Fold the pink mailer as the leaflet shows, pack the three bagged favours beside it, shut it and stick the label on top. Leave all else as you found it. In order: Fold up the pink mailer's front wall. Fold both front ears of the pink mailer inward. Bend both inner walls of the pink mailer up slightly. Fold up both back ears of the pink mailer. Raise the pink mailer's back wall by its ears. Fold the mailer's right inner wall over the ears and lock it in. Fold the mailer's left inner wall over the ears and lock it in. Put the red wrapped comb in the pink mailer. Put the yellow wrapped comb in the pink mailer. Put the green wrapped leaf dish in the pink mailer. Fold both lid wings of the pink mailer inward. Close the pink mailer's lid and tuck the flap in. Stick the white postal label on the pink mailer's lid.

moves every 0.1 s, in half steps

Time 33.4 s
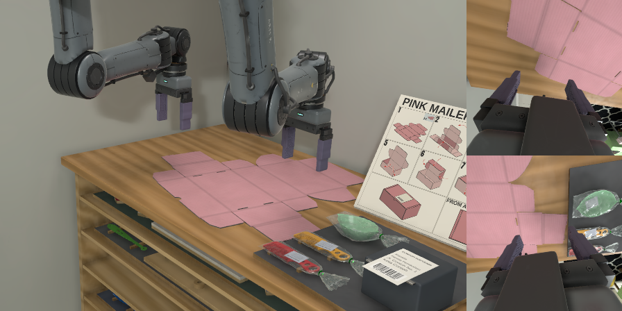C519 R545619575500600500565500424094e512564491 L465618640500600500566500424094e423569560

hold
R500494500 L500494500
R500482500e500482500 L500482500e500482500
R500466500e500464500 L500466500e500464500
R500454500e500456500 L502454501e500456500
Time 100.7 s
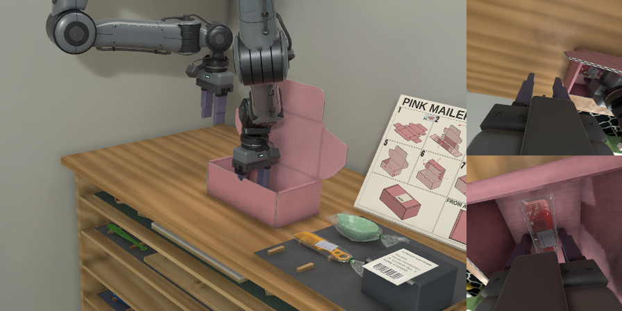C519 R518652600500600500577500563060e515550523 L491613637497600504564505424040e411552598

R500492500
R500456500
R500418500
R500402500
R501402496
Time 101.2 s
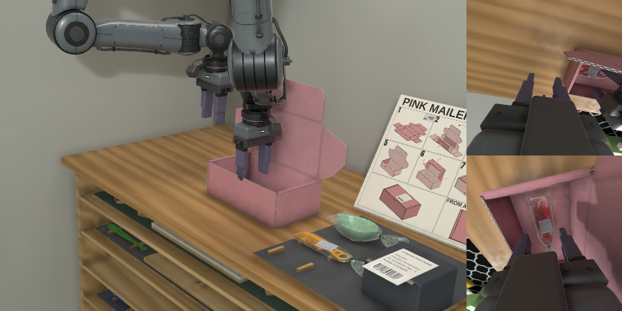C519 R518637600500600501577500563060e513552516 L491613637497600504564505424040e411552598

R506414485
R515432467498500499503
R530462438
R541488414500500500505
R544502400500502500500
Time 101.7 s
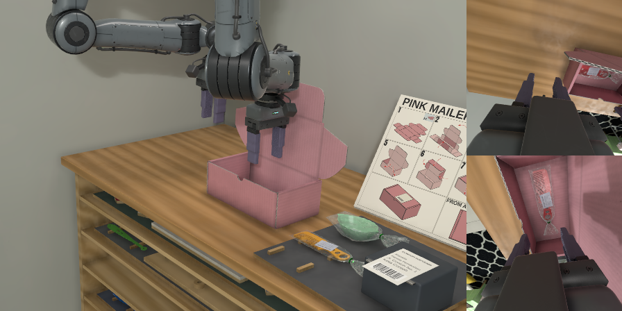C519 R525622584500600501578500563065e504553503 L491613637497600504564505424040e411552598

R545504398
R544502400
R544502400498500499504
R546504401498502499500
R546504401500502500503
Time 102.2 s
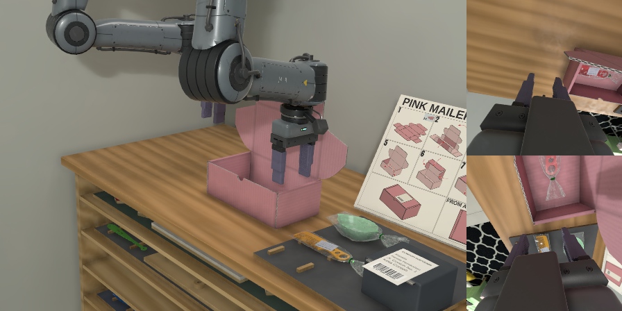C519 R538623557500600500579500562072e496550486 L491613637497600504564505424040e411552598

R544504402e460488472
R543510406e469488477
R539526421498502499500e500490471
R534542439e527490462
R529560456e544490460
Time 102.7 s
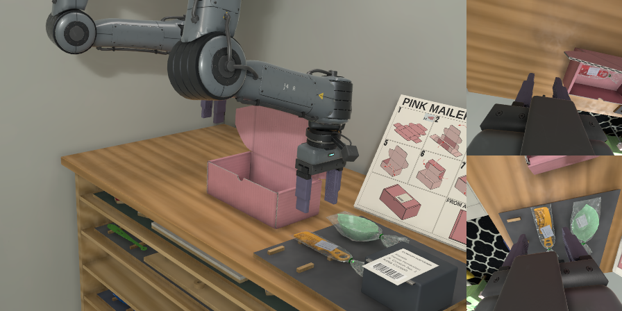C519 R549630535500600500579500561072e492547478 L491613637497600504564505424040e411552598

R521568470e548492468
R513544485
hold
R500500500
hold
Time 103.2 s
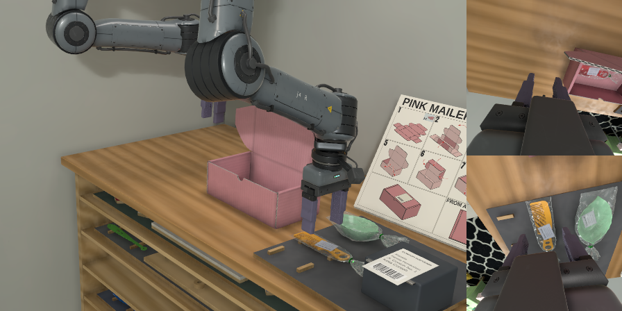C519 R551638532500600500579500561072e499546474 L491613637497600504564505424040e411552598

hold
hold
R504530495
R506556485500500500496
R506552485
R502536494
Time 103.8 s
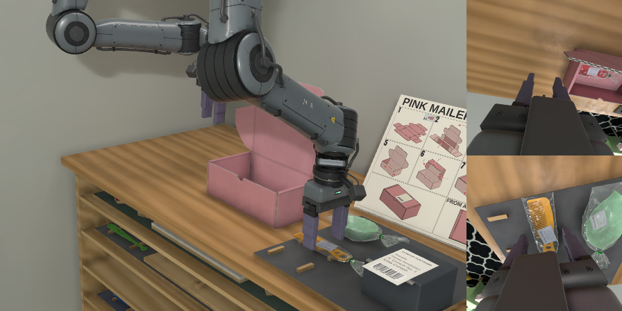C519 R553646530500600500579500561071e504546473 L491613637497600504564505424040e411552598

R499518502
R500506500500500500496
R501500498
R500500500500500500496
hold
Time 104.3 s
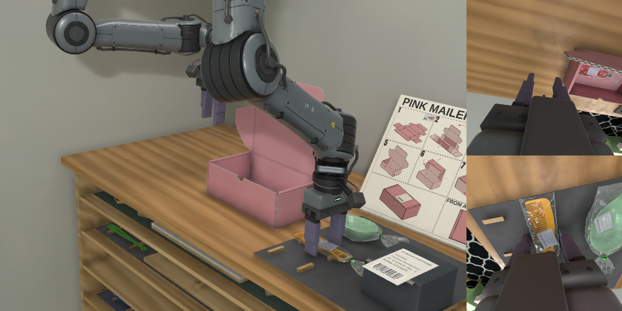C519 R553649530500600500579500561060e505546473 L491613637497600504564505424040e411552598

R500500500500500500496
hold
R500500500500500500496
R500500500
R500500500500500500496
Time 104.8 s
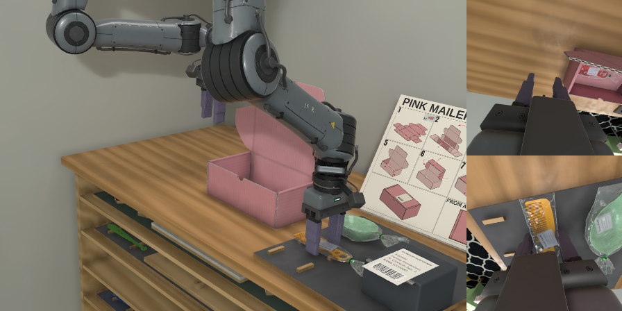C519 R552649530500600500579500561052e505546473 L491613637497600504564505424040e411552598

hold
R500500500500500500496
hold
R500492500
R500462500
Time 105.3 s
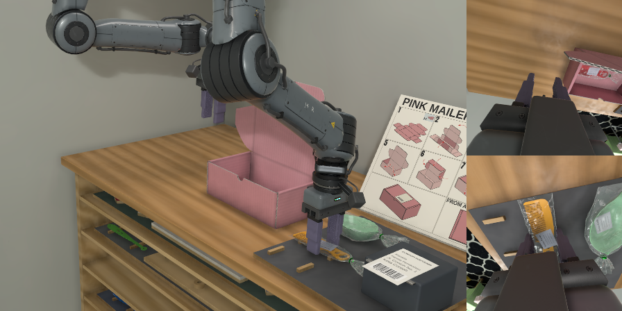C519 R553648530500600500579500561046e505546473 L491613637497600504564505424040e411552598

R499428502500500500496
R499414504
R496414507e444510528
R490428520
R479446538
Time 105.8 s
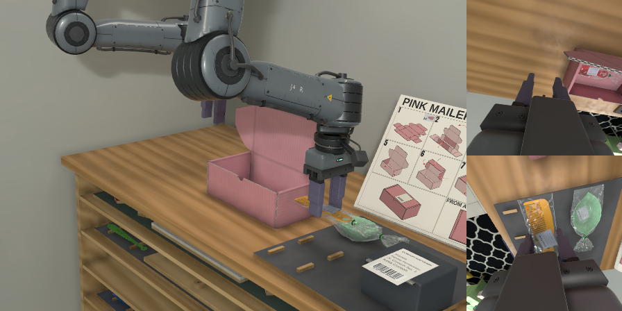C519 R552629531500600500579500561046e493547477 L491613637497600504564505424040e411552598

R473466561
R463482579500498500500
R458494592
R454498597
R452500599
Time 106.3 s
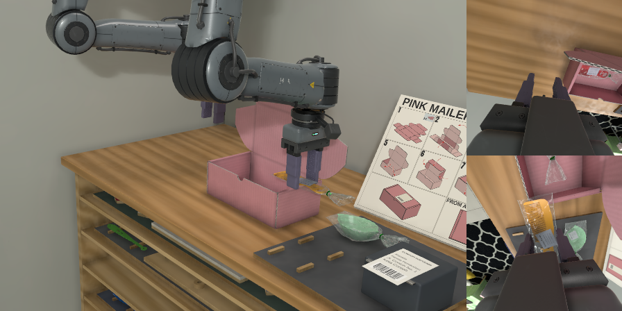C519 R541622554500600500579500562046e494550485 L491613637497600504564505424040e411552598

R451500601502498501500
R451500601
R451500601
R451500601
R452500599500498500500
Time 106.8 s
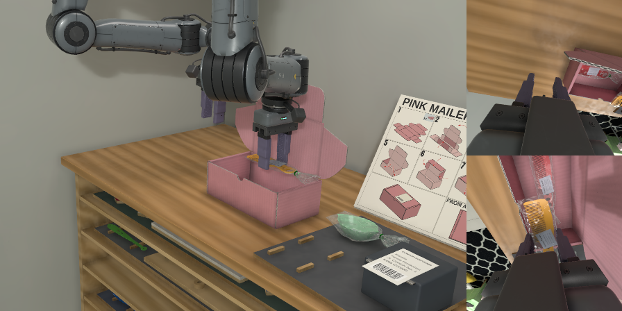C519 R527623582500600500578500562046e504553499 L491613637497600504564505424040e411552598

R452498599
R455498593
R474498557
R491500518
hold
